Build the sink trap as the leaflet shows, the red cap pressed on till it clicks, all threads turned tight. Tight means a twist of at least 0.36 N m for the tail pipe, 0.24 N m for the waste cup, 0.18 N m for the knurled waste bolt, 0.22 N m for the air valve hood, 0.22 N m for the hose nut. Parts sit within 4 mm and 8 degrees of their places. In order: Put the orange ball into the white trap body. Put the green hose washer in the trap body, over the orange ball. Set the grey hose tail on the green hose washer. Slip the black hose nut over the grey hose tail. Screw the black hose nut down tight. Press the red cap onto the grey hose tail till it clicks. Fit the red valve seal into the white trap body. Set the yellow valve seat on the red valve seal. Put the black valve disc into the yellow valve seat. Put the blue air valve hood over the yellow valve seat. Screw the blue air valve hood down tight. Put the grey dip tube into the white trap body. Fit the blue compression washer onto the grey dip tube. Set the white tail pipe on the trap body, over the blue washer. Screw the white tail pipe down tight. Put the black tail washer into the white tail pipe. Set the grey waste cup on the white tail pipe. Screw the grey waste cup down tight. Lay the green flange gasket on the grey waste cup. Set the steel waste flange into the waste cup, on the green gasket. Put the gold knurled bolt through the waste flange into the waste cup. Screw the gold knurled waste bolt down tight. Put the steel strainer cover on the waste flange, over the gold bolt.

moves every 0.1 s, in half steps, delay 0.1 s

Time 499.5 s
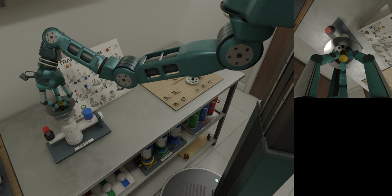C542 R412634392501600498554501584023t500481652i517510652m483510652e481599392

R500504500i494493496m505495497
R500506500i494493497m505495498
R500508500i494493497m505495498
R500508500i494493497m505495498
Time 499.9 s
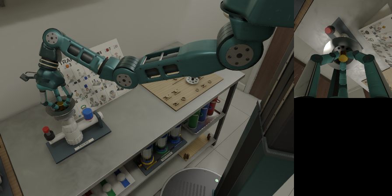C542 R412634391501600498554501584023t500481652i518510652m483510652e481600392

R500510500i494493496m505495497
R500508500i494493496m505495497
R500508500i494493496m505495497
R500510500i494493497m505495498
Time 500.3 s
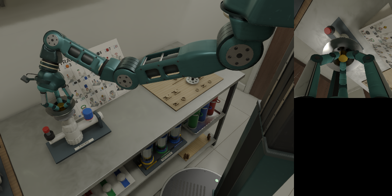C542 R412636391501600498554501584023t500481652i517510652m483510652e482600392

Ri494493497m505495498
R499500502500500500500t500508496i492492496m507494496
Rt500509496i492491496m508493496
Ri491491495m508493496
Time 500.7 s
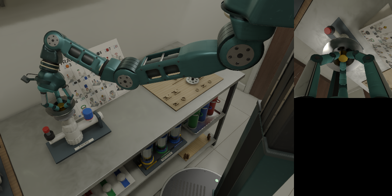C542 R412636391500600498554502584022t500481652i517510652m484510652e482601391

Ri492492495m508493496
R500502500i492492495m508493496
Ri492491495m508493496
Rt500508497i493492496m507494497
R500494500i492492496m507494497
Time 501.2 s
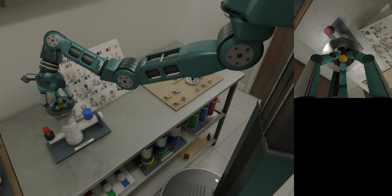C542 R412636391500600498554502584022t500481652i517510652m484509652e482601391

R500484500t500509496i491491495m508493496
R500474500i491491495m508493496
R500472500i491491495m508493496
R500472500t500508496i492491495m507494496
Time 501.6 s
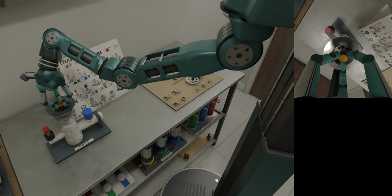C542 R412634391501600498554501584022t500481652i517510652m484509652e481600392

R500472500t500508497i493492496m506494497
R500474500i492492496m507494497
R500474500t500509496i491491495m508493496
R500480500i491491495m508493496
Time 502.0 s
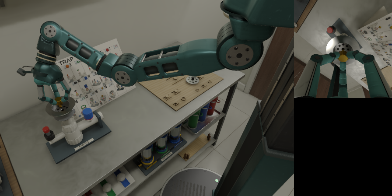C542 R412628391500600498554502584022t500481652i517510652m484510652e480597392

Ri491491495m508493496
Ri491491495m508493495
Ri491491495m508493495
Ri491491495m508493495
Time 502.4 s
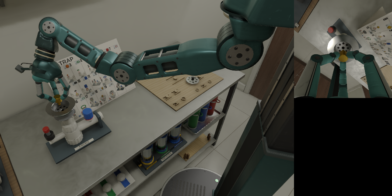C542 R412625391500600498554502584022t500481652i517510652m484509652e480596392

Ri491491495m508493496
Ri491491495m508493496
R501500498501500496500i491491495m508493496
R501500498502500494500i491491495m508493496
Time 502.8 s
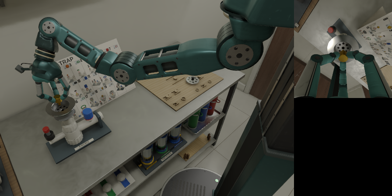C542 R412625391500600498554502584022t500481652i517510652m484509652e480596392

R501502498502500494500i491491495m508493496
R501506498i491491495m508493496
R501510498i491491495m508493496
R500512500i491491495m508493496
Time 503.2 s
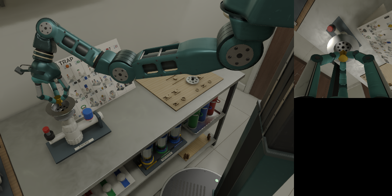C542 R413626391504600499554499584022t500481652i517510652m484509652e479594391

R500512500i491491495m508493496
R500512500i491491495m508493496
R500510500i491491495m508493496
R500510500i491491495m508493496
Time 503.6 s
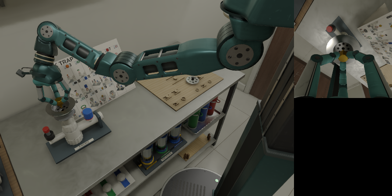C542 R413629391504600499554499584022t500481652i517510652m484509652e479595391

R500512500i491491495m508493496
R500512500i491491495m508493496
R502510501i491491495m508493496
R502508501i491491495m508493496
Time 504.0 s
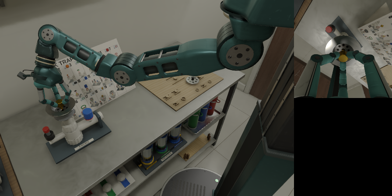C542 R412631391504600499554499584022t500481652i517510652m484509652e480596391

R500506500i491491495m508493496
R500504500i491491495m508493496
R500508500i491491495m508493496
R500510500i491491495m508493496
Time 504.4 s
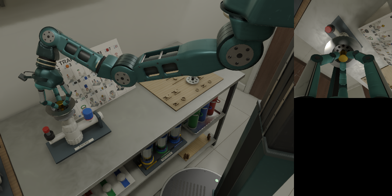C542 R413633391504600499554499584022t500481652i517510652m484509652e480597391

R500510500i491491495m508493496
R500510500i491491495m508493496
R500510500i491491495m508494496
R500510500i491491495m508494496
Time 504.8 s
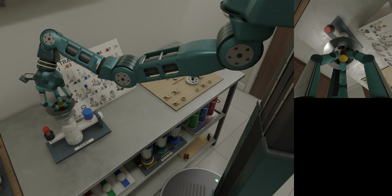C542 R413635391504600499554499584022t500481652i517510652m484509652e480598391

R500508500i491491495m508494496
R500506500t500508496i492491495m507494496
R500506500i492491495m507494496
R502506501t500509496i491491495m508494496
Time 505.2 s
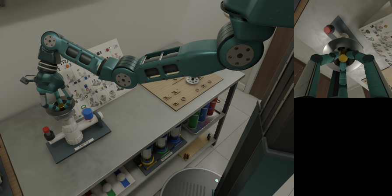C542 R412637391504600499554499584022t500481652i517510652m484509652e481599391

Ri491491495m508494496
Ri491491495m508494496
R500500500500500500500i491491495m508494496
Ri491491495m508494496
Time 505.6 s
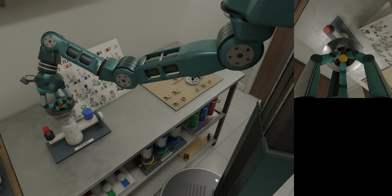C542 R412637391503600500554498584022t500481652i517510652m484509652e481599391

R500500500498500499500i491491495m507494496
Ri491491495m507494496
Ri491491495m507494497
Ri491491495m507494497
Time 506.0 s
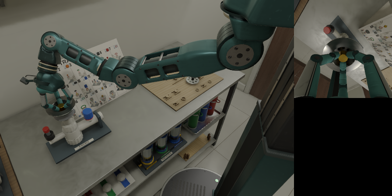C542 R412637391503600500554498584022t500481652i517510652m484509652e481599391

R502500501498506499500t500507497i495493497m504496499
R502500501498522499500i495493497m504496498
R502502501498540499500i494492496m505496498
R502502501500560500500t500508497i493492496m506495497
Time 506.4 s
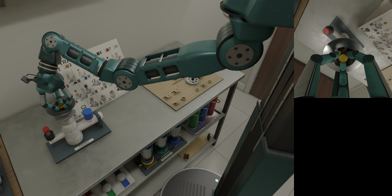C542 R412637391504600499563499578022t500481652i517510652m483510652e481601391

R502502501500574500500t500509496i492491495m507494496
R500502500500580500500t500510496i491491495m508494496
R500502500500574500500i491491495m507494497
R501500498500558500500t500508496i493492495m505495497
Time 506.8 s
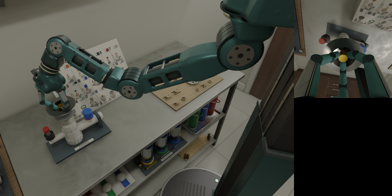C542 R412637391503600497593499535022t500481652i517510652m484509652e485608387

R500500500500540500500t500508496i492491495m507494497
Rt500509496i491491495m507494496
Ri491491495m508493496
R501502498499500502500i492491495m508493496
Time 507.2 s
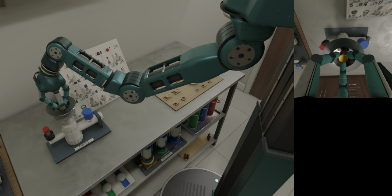C542 R412637391502600497599498513022t500481652i517510652m484509652e486610385

Ri491491495m507494496
Ri491491495m507494496
R500500500t500506498i495494497m505496498
R500498500t500501500i499499500m501499500
R500492500t500499500i501500500m499500500
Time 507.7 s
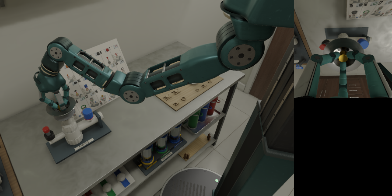C542 R412637391502600497599499513022t500481652i517510652m484509652e486611384

R500486500t500499500i501501500m499501500
R500480500t500498499i502501499m498501499
R500482500m498501500
R500488500t500498500m498501500
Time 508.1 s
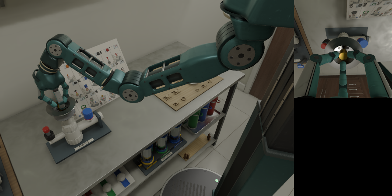C542 R412634391501600496599499512026t500479652i519511652m482510652e485610385

hold
Rm499501500
Rt500499500
hold
R500500500502482501500t500504500i497498500m503498500
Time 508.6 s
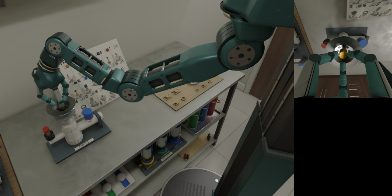C542 R412633391501600496599499512030t500477652i520512652m480511652e485609385

R500500500506438502500
R500502500506400502500t500504500
R499502502503384503500t500504500i497498500m504498500
R499500502499382502500t500501500i499499500m501499500
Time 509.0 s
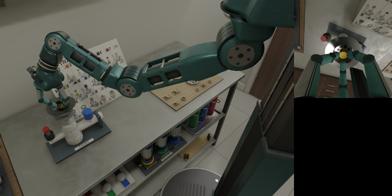C542 R412633391501600501580499560022t500481652i517510652m483510652e484606387

R499498502498388499500t500509496i489494494m511493494
R500500500498402499500t500501500i498499500m501499500
R501512498499440502500t500505498i494496497m506496497
R501522498499484502500t500510495i488493493m512493493
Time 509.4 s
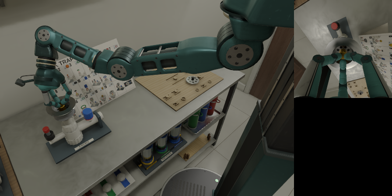C542 R412633391501600500517500599010t500486651i512507650m489506650e478591392

R500520500500536500500t500499501i502501501m498501501
R499512504501576498500t500500501i501501501m499500501
R500512506501600498500t500499501i501500501m499500501
R499514504501614498500t500501500i498499500m502499500
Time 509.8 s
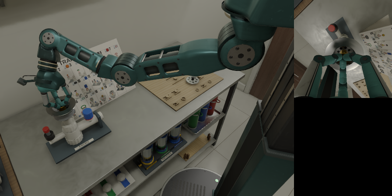C542 R412635391500600500547500588003t500489650i508505648m492504648e480597391

R499514504501620498500i499500501m500500501
R501514503500624500500t500499500i501500501m499501501
R501506503500596500500t500499501i502501502m497501502
R501494503500550500500t500498501i504502502m496502502
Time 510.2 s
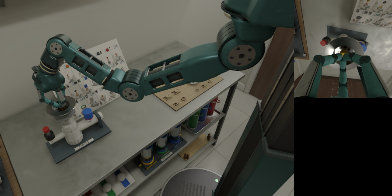C542 R412635391500600500597500524003t500488650i508504648m493504648e485609386

R501490503503490499500t500498501i504503502m496503502
R501492503502430501500
R499496502500394500500t500497501i504502502m496502502
R497496501498386499500t500497501
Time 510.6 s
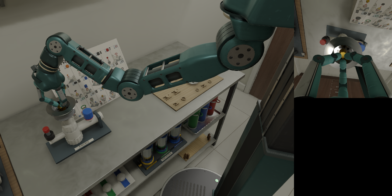C542 R413633391501600501589499545011t500486651i512507651m489506651e485609386

R498498499497426501500t500498501
R498500499499472502500
hold
hold
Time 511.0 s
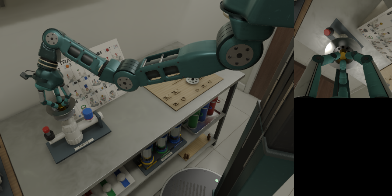C542 R412633391500600501561499579016t500483652i514508652m486508652e482601390

R500498500500470500500
R500498500500440500500
R499498502497428501500
R500500500498434499500
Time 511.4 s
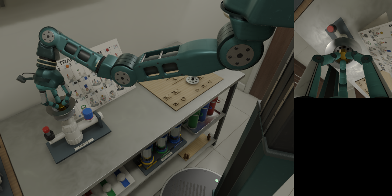C542 R412633391500600501537499593016t500483652i514508652m486508652e480597391

R500510500500458500500
R501520498500490500500
R500518500500536500500
R500512500500576500500
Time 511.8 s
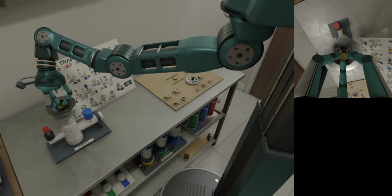C542 R412634391500600500516500599016t500483652i514508652m486508652e477589392

R500512500500600500500
R499512497500614500500i500500501m498501502
R499512497500620500500
R501512498500622500500
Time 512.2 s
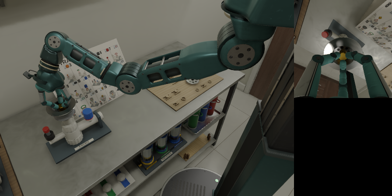C542 R412635391500600501578499562016t500483652i514508652m487508651e483604389

R498504499500596500500
R498492499499550502500t500501500m497502502
R498488499499490502500m497502502
R500490500500430500500m499500500
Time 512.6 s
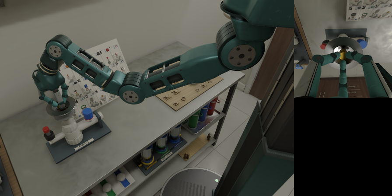C542 R412634391500600500599500515017t500483652i515508653m485509653e485610384

R501494503500394500500m501500499
R499496502500382500500
R497500501500384500500
R498500499497390501500
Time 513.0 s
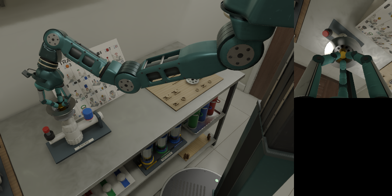C542 R413633391501600501562499579017t500484652i514508653m485508652e482603389

R498502499497406501500
R500514500499446502500
R502522501500494500500
R500516500500546500500
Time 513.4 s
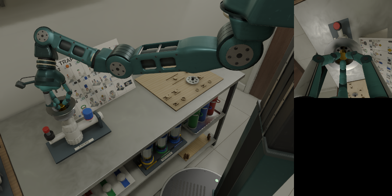C542 R412635391500600500513500599017t500484652i514508653m486508652e477589392

R500512500501582498500
R500512500501604498500
R500512500500616500500i500500499m500500501
R501510498500620500500
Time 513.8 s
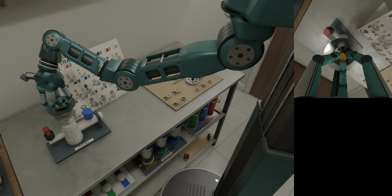C542 R412635391500600501567499575017t500483652i514508653m486508652e482601390

R501510498500620500500
R499502497500588500500
R498488499
R500486500500476500500i499499500
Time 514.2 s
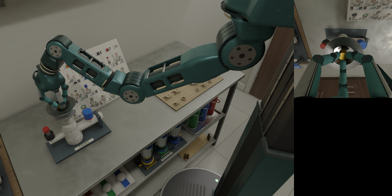C542 R412634391501600500599499514018t500483653i515509652m486508653e485610384

R499492502499420502500
R501498503499390502500
R499498502500382500500
R498498499500384500500
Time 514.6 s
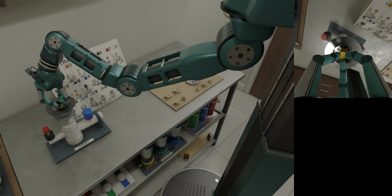C542 R413633391500600500574499567016t500484652i514508652m486508653e484606388

R498498499499392502500
R498504499497414501500
R500516500498456499500
R502522501500506500500
